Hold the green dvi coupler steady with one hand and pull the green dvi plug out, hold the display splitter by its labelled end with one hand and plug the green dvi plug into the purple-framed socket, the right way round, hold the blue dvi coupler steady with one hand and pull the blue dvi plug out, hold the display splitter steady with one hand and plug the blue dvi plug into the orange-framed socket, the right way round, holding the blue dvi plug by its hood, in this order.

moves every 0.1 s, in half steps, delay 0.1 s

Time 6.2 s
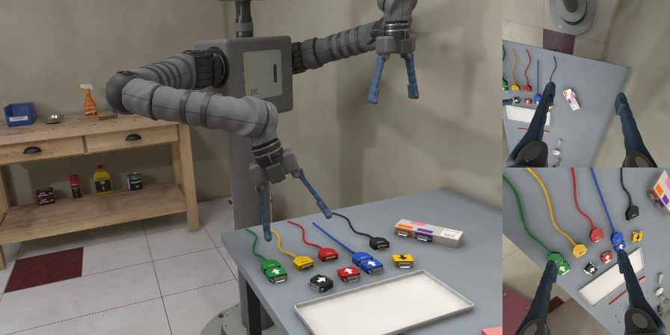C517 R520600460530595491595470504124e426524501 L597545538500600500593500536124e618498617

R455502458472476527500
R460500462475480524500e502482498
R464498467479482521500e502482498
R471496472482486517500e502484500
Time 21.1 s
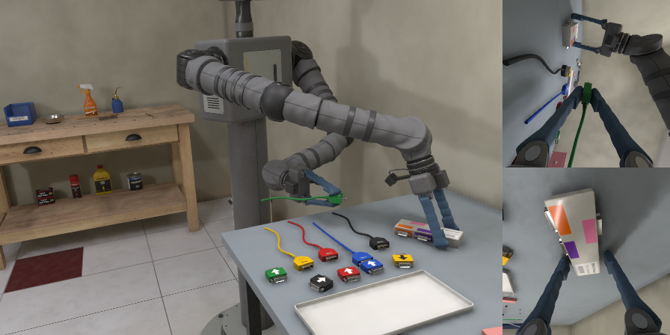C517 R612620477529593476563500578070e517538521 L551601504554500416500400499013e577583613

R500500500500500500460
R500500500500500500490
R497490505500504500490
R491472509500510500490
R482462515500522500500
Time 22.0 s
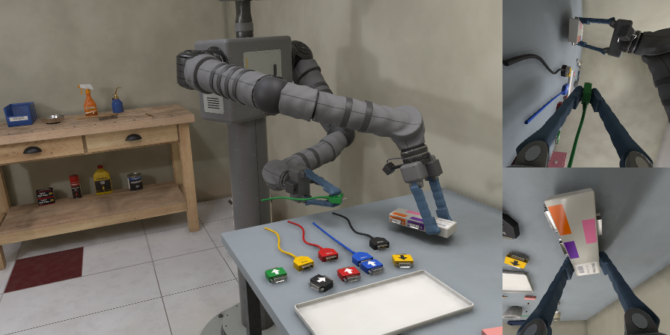C517 R608614482525592471576500565051e512532515 L551601504554500416500400499013e578583613

R465500536502544502500
R465498536500544502500
R463498534500544502500
R463498534500546502500e502496502
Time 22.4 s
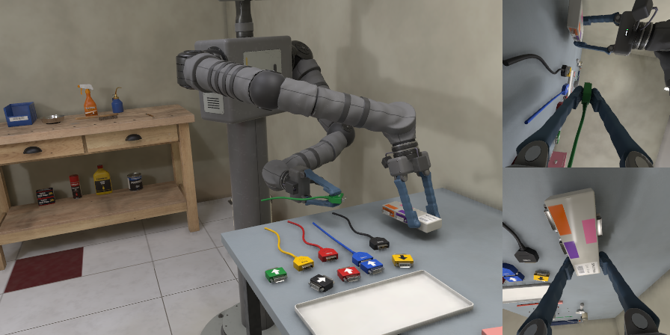C517 R601614488516592465591499541051e511529514 L551601504554500416500400499013e577583613

R465500534502546502500
R465500536502546500500
R465500536500544500500
R463500536500544502500
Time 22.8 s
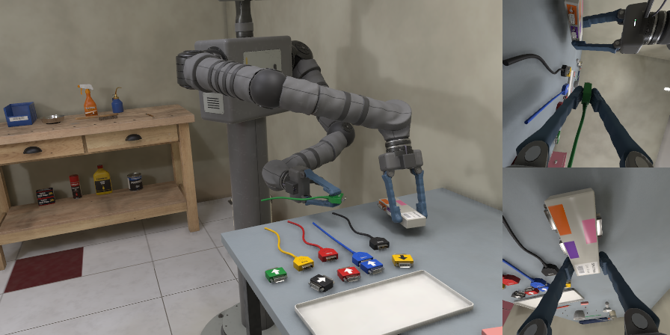C517 R594613494505593463599499513051e511528514 L551601504554500416500400499013e577583613

R463500536500544502500
R463500536500544502500
R465500536500544500500
R465506536502544500500
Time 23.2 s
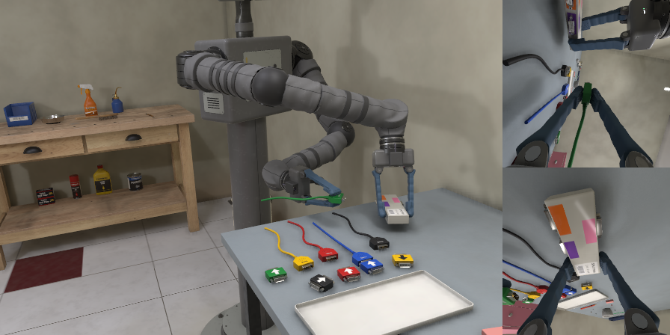C517 R588614501495592462599499485051e512527515 L551601504554500416500400499013e577583613

R467516534502542500500
R470526529502536502500
R479532521500528502500
R486528514500518502500
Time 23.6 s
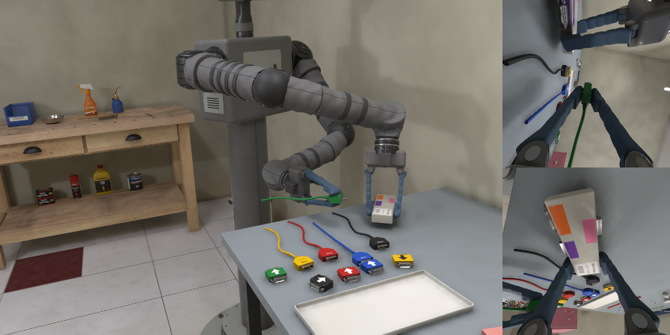C517 R581616506485593465591499459051e513529516 L551601504554500416500400499013e577583613

R493516507
R498506502502502498523
hold
hold
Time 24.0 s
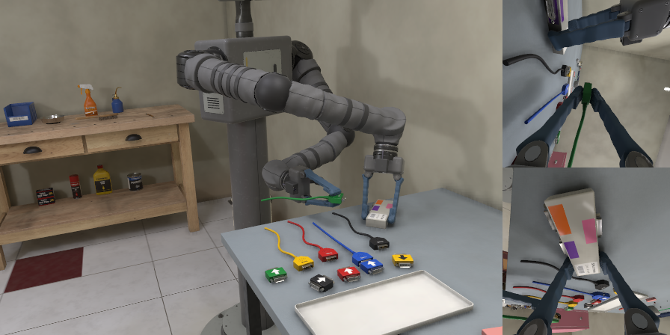C517 R580620508482592467588500452051e514531517 L551601504554500416500400499013e577583613

hold
hold
hold
R500500500506500499500
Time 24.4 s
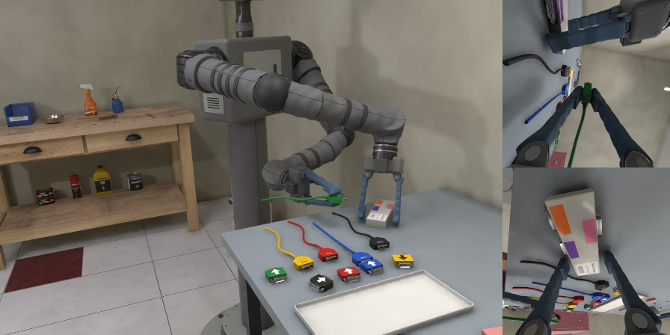C517 R580620508483593467588500452074e513532516 L551601504554500416500400499013e577583613

R500498500517500493500
R500496500526500488500
R498496500534500485500
R500494500536498484500
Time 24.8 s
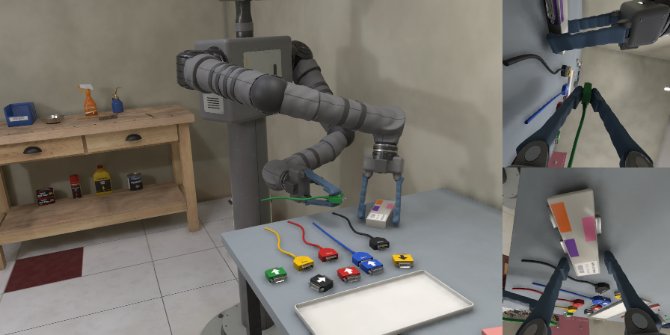C517 R580620508486596475588501452074e510532514 L551601504554501416500400499013e578583613

R500494498538498482500
R500494500538500482500e450528477
R500494500538500482500
R500494500538500484500
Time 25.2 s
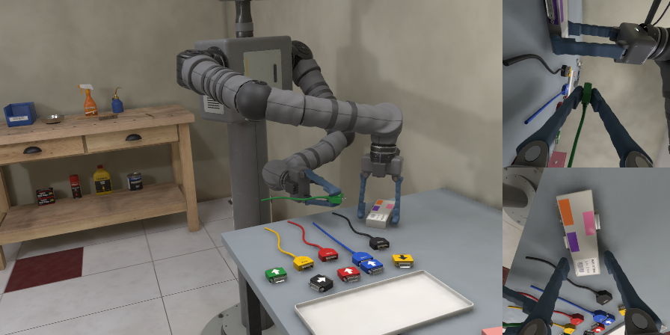C517 R580619508496600498588503453074e501536509 L551601504554501416500400499013e578583613

R500496498538500482500
R500498500538500482500
R500498500538500482500
R500498500538500482500
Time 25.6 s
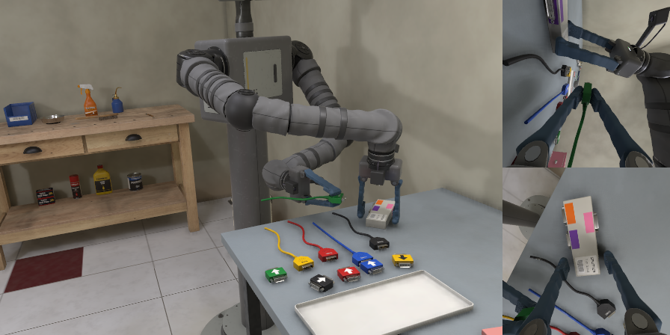C517 R580618508506597522589505454074e494540506 L551601504554500416500400499013e578583613

R500498500538500482500
R500498500536500484500
R500498500532500487500
R500498500523500490500
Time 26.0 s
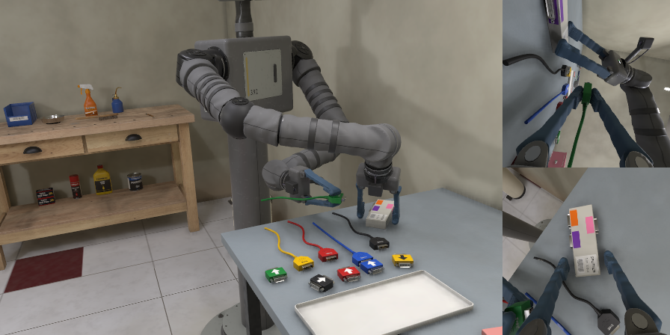C517 R579617508516588544589506456074e492545507 L551601504554500416500400499013e577583613

R500500500513500494500
hold
hold
R500500500502500500500
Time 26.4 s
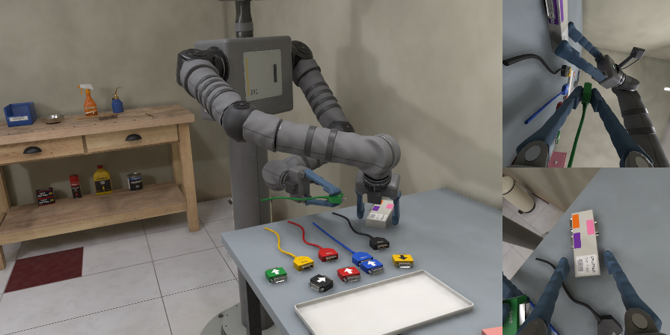C517 R580617508520582554590507457074e493547508 L551601504554500416500400499013e577583613

hold
hold
hold
R500506502
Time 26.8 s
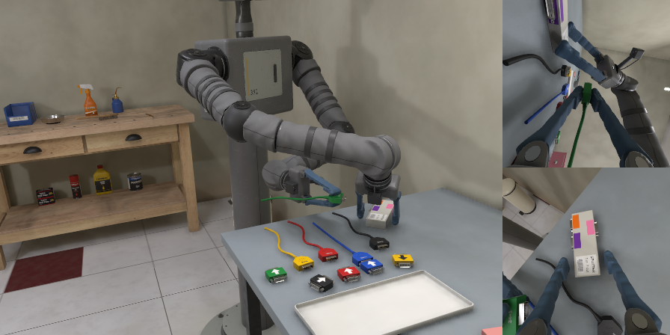C517 R580617508520581555590507457074e493547508 L551601504554500416500400499013e577583613

R500514502498500500500
hold
hold
hold
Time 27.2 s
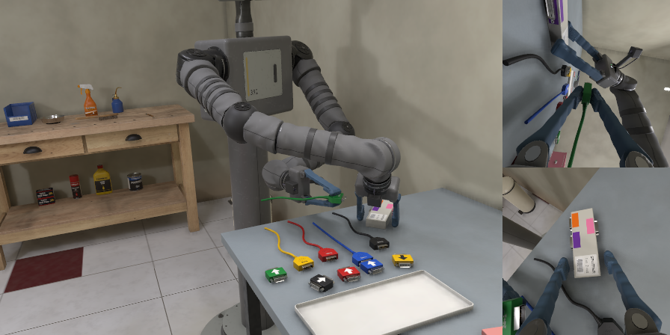C517 R580619509520582554590507457074e493548508 L551601504554500416500400499013e577583613

R500500500500500500460
R500500500500500500460
R500500500500500500460
R500500500500500500460
R500500500500500500460
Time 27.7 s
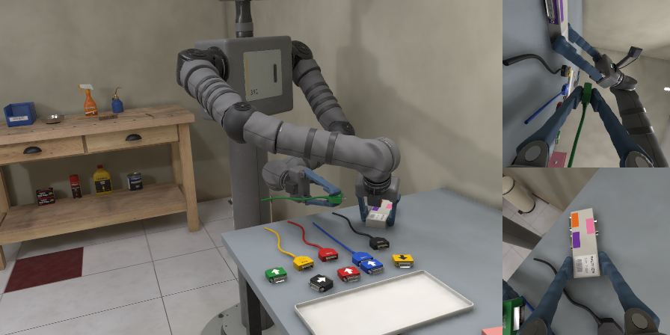C517 R580619509520582554590507457051e493548508 L551601504554500416500400499013e577583613

R500500500500500500490
R500498500500500500490
R500488500500500500490
R500472500 L500500502
R497450496500496498500 L507500517
R493434491502492500500 L516500536500498500500
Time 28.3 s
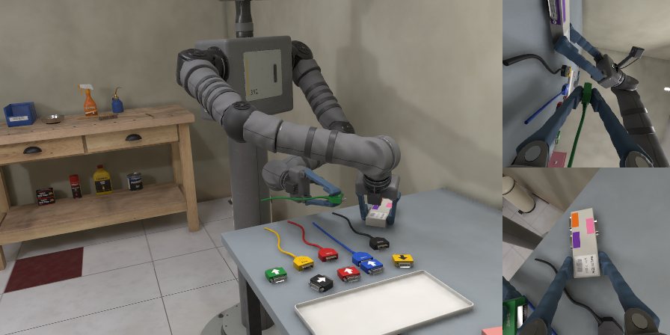C517 R580617509519582554590507457051e492547508 L551601504554500416500400499013e577583613

R485430482502488500500 L526500561
R480432477502482500500 L534498574498496500500e545516552
R480448477502484500500 L541498568
R485462482502488502500 L544498550
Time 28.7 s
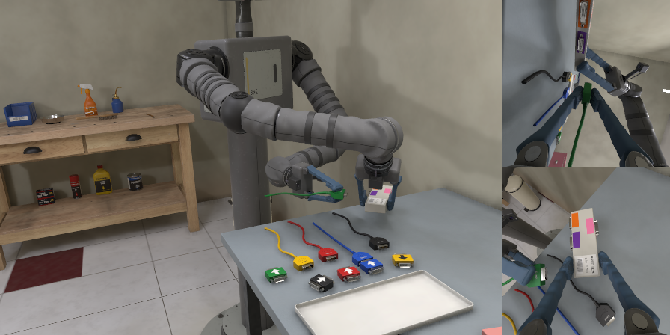C517 R577605506516582555593507463051e492540505 L555601514555501416500400499013e583586620

R490480489500492502500 L540500524
R495488495 L533500505500498500500
R498496498500498500500 L522500497
L512500496
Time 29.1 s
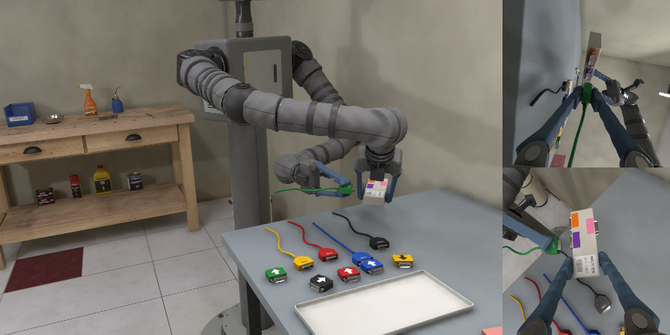C517 R575600503512582556595507469051e494536505 L562600520556500417500400500013e590586626

R500498500
L502500498
hold
L500500500
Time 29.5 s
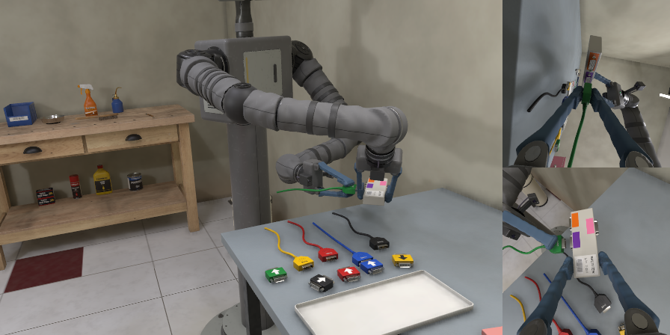C517 R575600503512582556595507469051e494536505 L564600520556501417500400500013e591586626

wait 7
L506500497
L514498496
L517498495500498498500
L514498496
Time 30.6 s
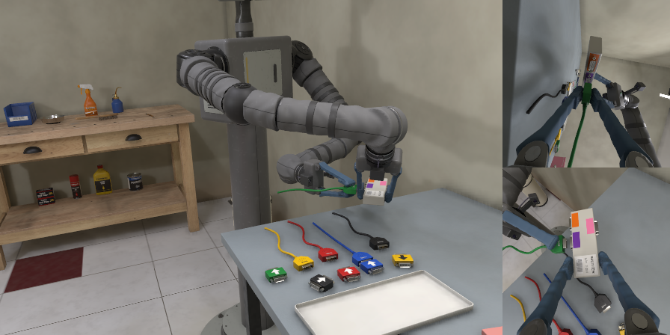C517 R575600503512582556595507469051e494536505 L565600519556500417500400500013e591585626

R498500500502498500500 L510500496
R496500501 L508500497
R494500503500496500500 L506500497
R492498503 L506500497
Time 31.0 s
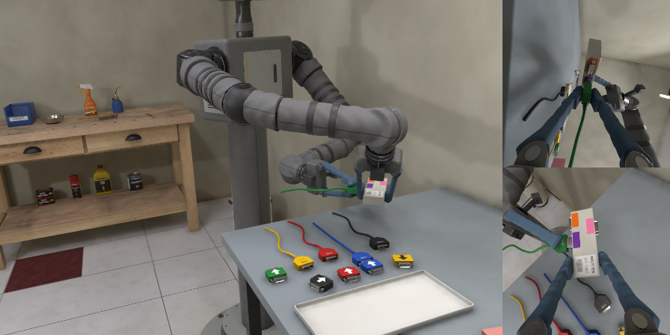C517 R575600503512581557595507469051e494536505 L567600519556500417500400500013e592585626

R490498504 L508500497
R490500504502494502500 L509500495
R489500506 L511500494
R489500506502492502500 L515500494
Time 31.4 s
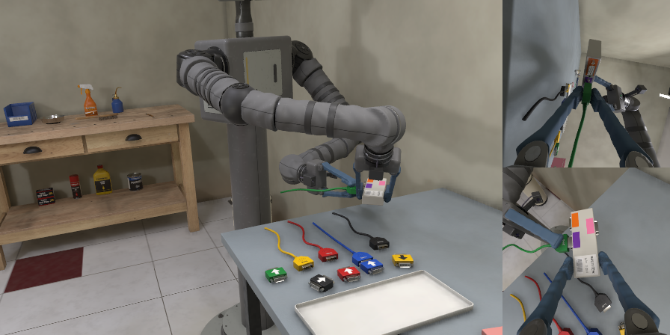C517 R574600503512582556595506470051e493536505 L566600518556500417500400500013e592585626

R487500508502492502500 L517500493e511488494
R487500508503490504500 L519500491
R487500510503488506500 L523498490502498500500
R486502512503488506500 L525498490
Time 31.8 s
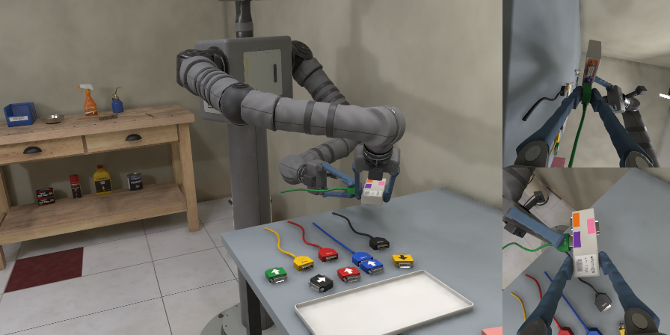C517 R574600503512582556595506471051e493535505 L566601518556500417500400500013e592584626

hold
hold
hold
hold
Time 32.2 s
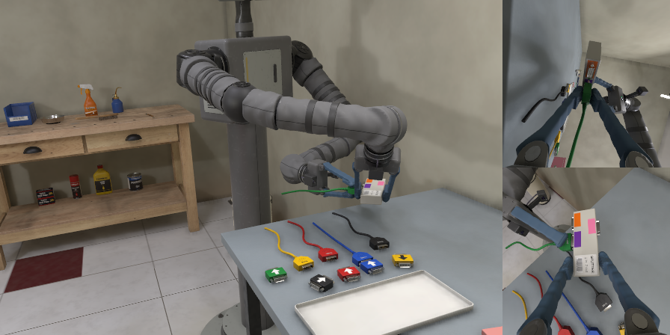C517 R573599503510582557596507472052e494535505 L567601518556501417500400499013e593583626

R493502509503494504500 L519498493
R501502506502498502500 L515498494
R505502503502502502500 L514498496
R508502501500504500500 L508498499
R510502500500506500500 L504498499
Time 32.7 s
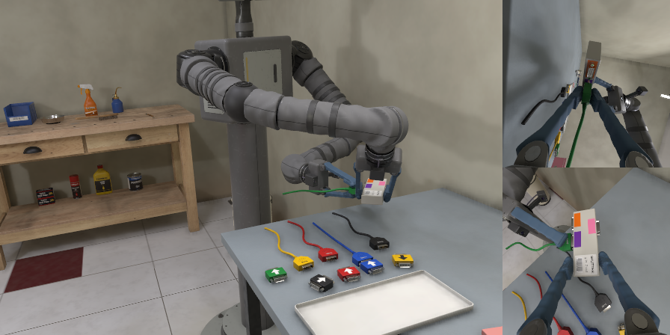C517 R574600503510581557595508471052e495535505 L568601518556501417500400499013e593583626

R510502498 L500498502
R504502499 L498498500
R498500500 L498498500
R498500500500500498500
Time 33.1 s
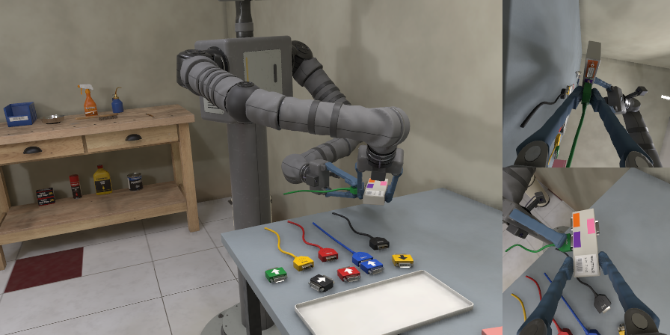C517 R575600503511581557595508470051e496535506 L569601518557501418500400499014e593583626

R498502500500500500500
R500502500 L500498498
hold
hold
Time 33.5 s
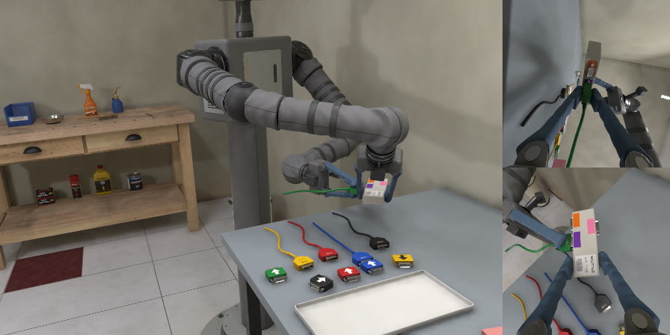C517 R575600503511581557595508470051e495535506 L568601518557501418500400499014e593584626

L500498500498500498524
hold
hold
L500500500500500500500
hold
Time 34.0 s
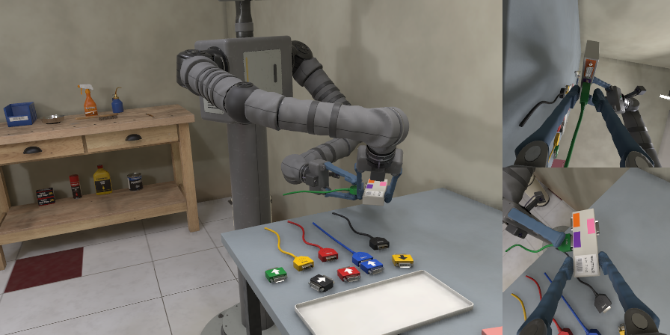C517 R575600503511582557595508470051e495535506 L568600518557500418500400500036e593584626

hold
L501500504
L497500521
L492500542
L486500569
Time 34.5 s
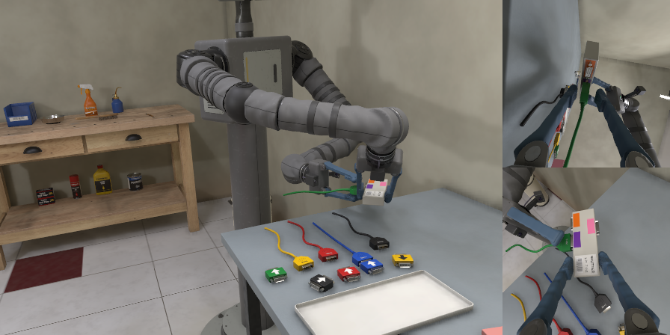C517 R575600503511582557595508470051e495535506 L568600519557500418500400499038e593584626

R500500502 L483492586e514520552
R507512509502504500500 L485464575
R515530516502510500500 L492434550
R524552525502516502500 L495426521
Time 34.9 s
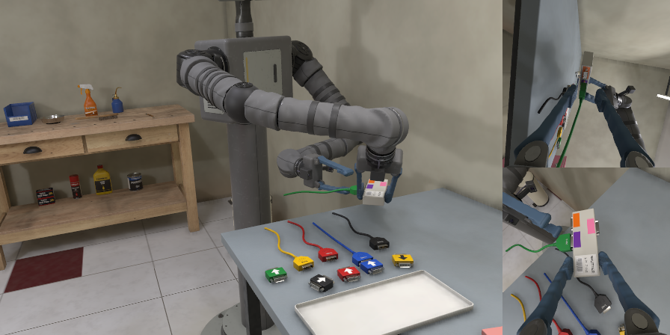C517 R575601504512582557595508469051e495536506 L565598533556501417500400499038e596587635

R529564530504518501500 L499438508
R524564525502514500500 L500462500
R514558514502510500500 L500484500
R505546505
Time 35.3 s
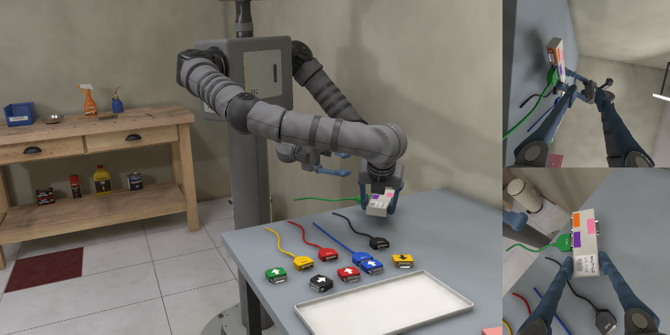C517 R580611508516581557591510460051e496543508 L565587535557501418500400499038e597586636

R500536502
R500522500 Le503494495
R500510500500500500519
hold
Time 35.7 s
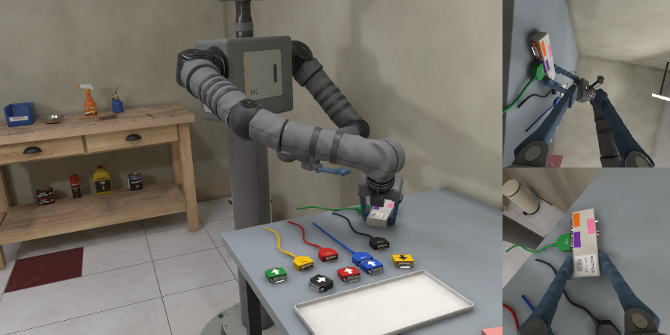C517 R580619509517581556590510458051e497547510 L565587535557500418500400499038e597586636

hold
hold
hold
hold
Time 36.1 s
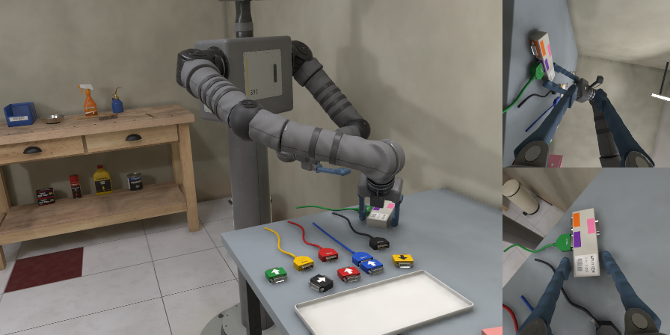C517 R580619509518581556590509458070e497547510 L565586535557500418500400499038e597586635

hold
hold
R500484500
R500464498498498500500 L499502496500502500500
R496444485494494499497 L500508472500512500500
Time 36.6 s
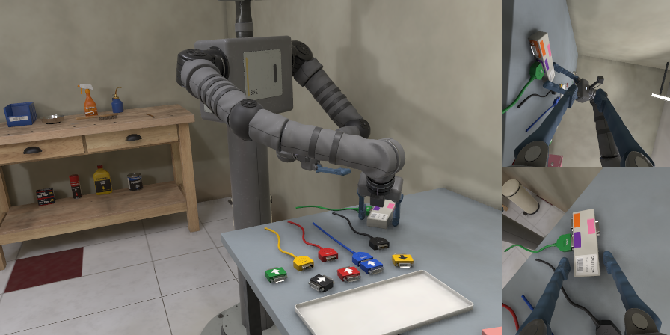C517 R580617509517581556590510458070e497547510 L565587535557500418500400499038e597586635

R489440469488488498495 L499514443500522500500
R480458448482480499500 L501520417500532500500
R474480437475474498500 L499524403500538500500e553416453
R473496429471472498497 L500528397500542502500e549408450
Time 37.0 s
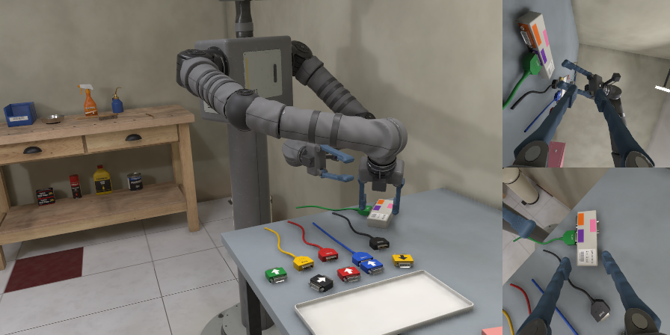C517 R578608502514585550594505466065e495540507 L565589524544499410499400500038e602580631

R470502426471472498495 L500528395502544502500e540408447
R470502426471472498500 L500528395502544502500e528414449
R472502425470470501497 L500528395502544500500e514422447
R472502425469470499500 L500530395502546500500e502432447
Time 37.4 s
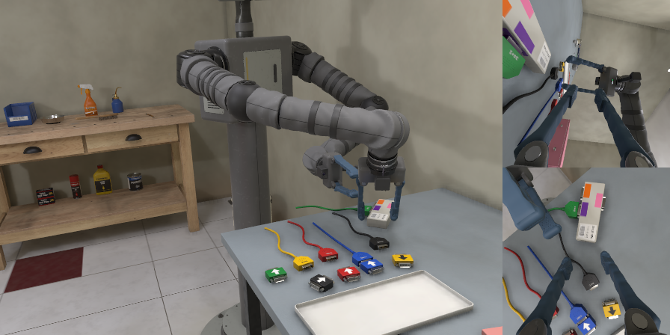C517 R573608489508593536599499483058e496534506 L565594505520499402500400501038e609564622

R472502425469470499497 L498528399502544500500e490444447
R472502423469472499500 L500526407504540499500
R472502425471472498500 L498522423504534501500
R474500423471472498500 L500516451504522501500
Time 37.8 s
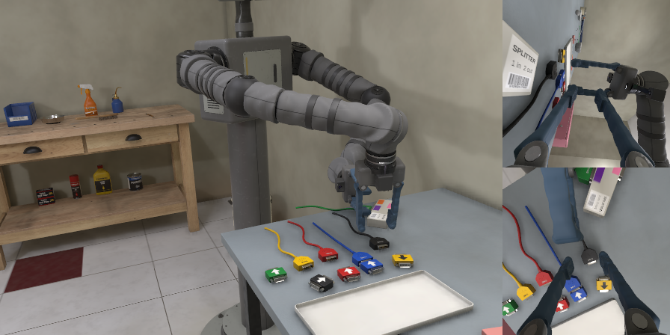C517 R568609475503598519600496502054e495531505 L565599487494499400500400501038e607555612

R472500423469472499495
R474500425469472499500
R472500427469472499497e468500487
R475500431473474498500
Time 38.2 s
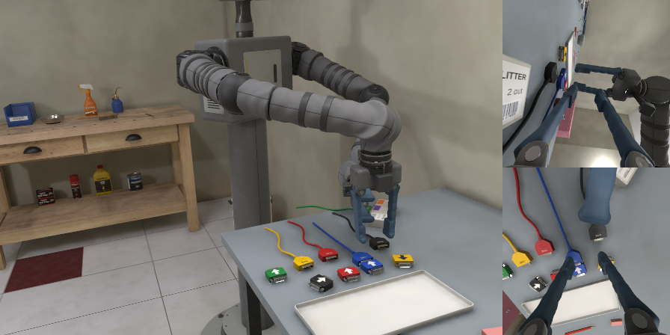C517 R563609461503600501598497521047e492529503 L565600483487500401500400500038e605553609

R479500441475476498500
R485500458484484499500
R493502479
R498500490496498501500
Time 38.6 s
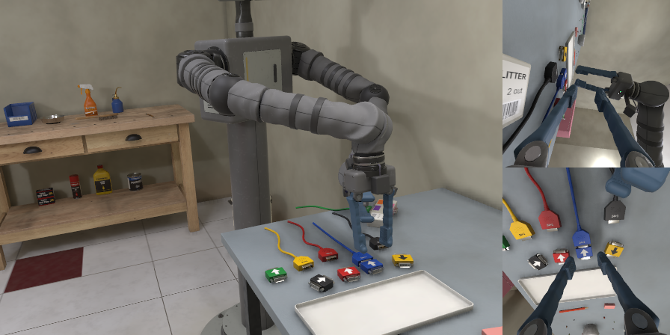C517 R560609451505599489594500534046e486529501 L565600483487500401500400500038e605553609

hold
hold
hold
R498514500
R498530498500498498500
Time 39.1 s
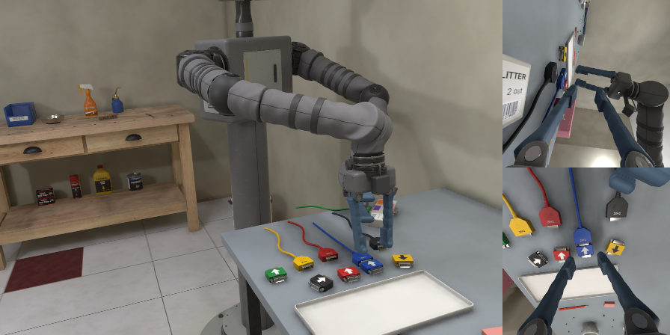C517 R559609451504599487594500534046e486529501 L565600483487500401500400500038e605553609

R498546498
R499550496
R502546498
R500538498500500500500
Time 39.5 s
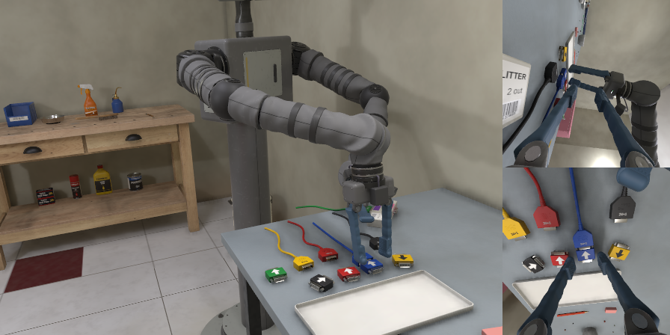C517 R559616450505599488594500535046e487533502 L565600483487500401500400500038e605553609

R500522500
hold
hold
hold
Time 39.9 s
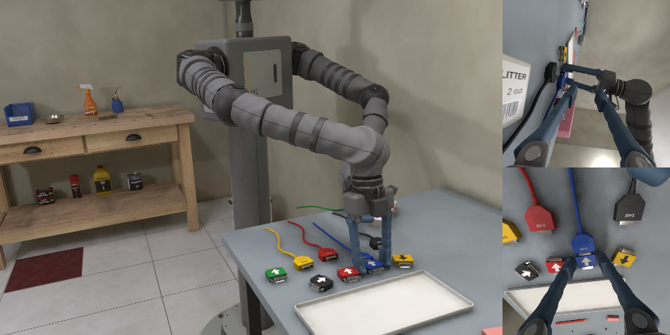C517 R559621450505599488594500535046e488536503 L565600483487500401500400500038e605553609

R500500500500500500460
R500500500500500500460
R500500500500500500460
hold
R500500500500500500490
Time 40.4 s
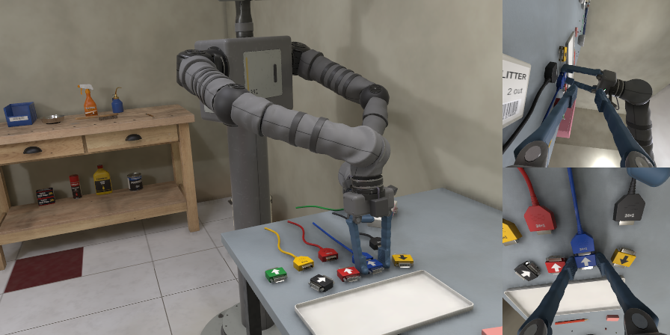C517 R559621450505599488594500535039e488536503 L565600483487500401500400500038e605553609

R500500500500500500490
R500492500500500500490
R500478500
R500456502
R501438506500498500500
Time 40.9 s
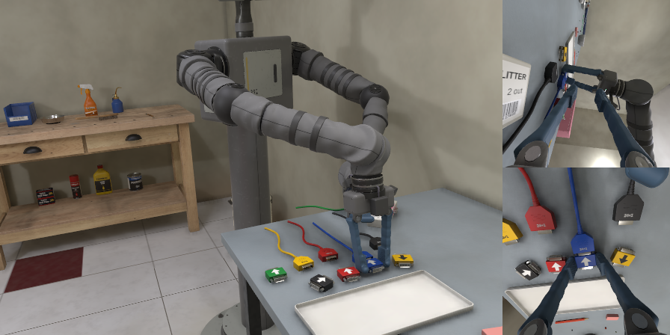C517 R559619450505599487594500535038e488535503 L565600483487500401500400500038e605553609

R503428520500492500500
R506426536502486502500
R507438543502484502500
R506456538502486502500
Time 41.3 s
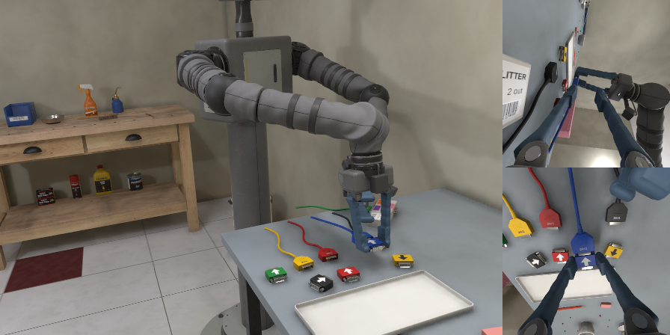C517 R560607453506599487592500539038e483528500 L565600483487500401500400500038e605553609

R504474526500490502500
R502486514
R501494508502498500500
R500498502502498500500
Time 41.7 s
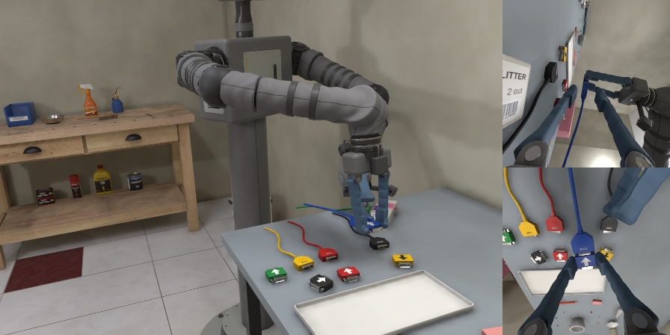C517 R561601459506599488589501545038e481523499 L565600483487500401500400500038e605553609

R500498500
hold
hold
L489500481
L476500463498502500500
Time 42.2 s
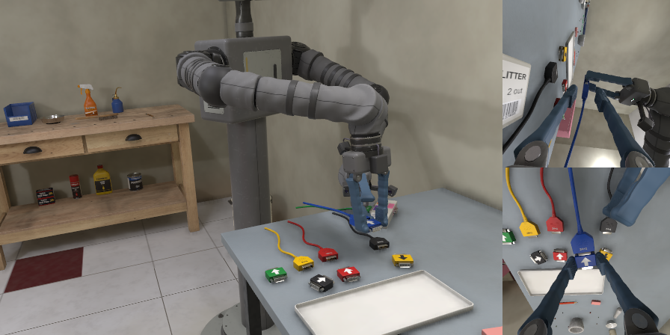C517 R561601459506599489589500546038e481523499 L565600483487500401500400500038e605553609

L463498445
R500500500 L460500439e436506453
L462500441
L468500450500500500500
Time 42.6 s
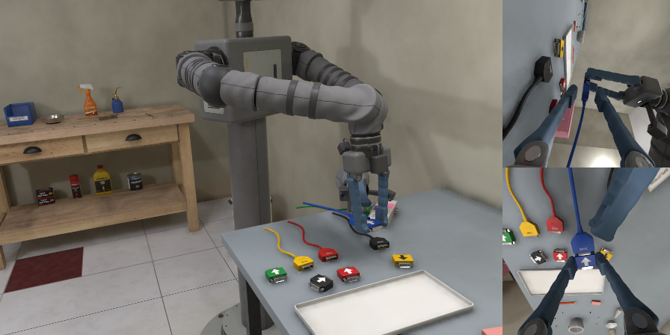C517 R561601459506599488589500546038e481523499 L560600474486499401500400501038e597555603

L481500469
L492500487500500500500
hold
hold
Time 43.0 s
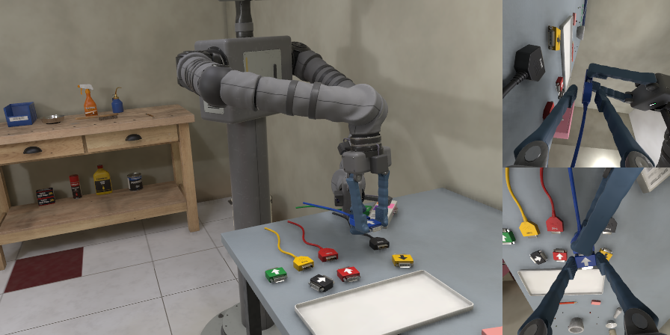C517 R561601459506599488589500546038e481523499 L555600467486499401501400501038e589555598

L500500500500500500462
hold
hold
hold
hold
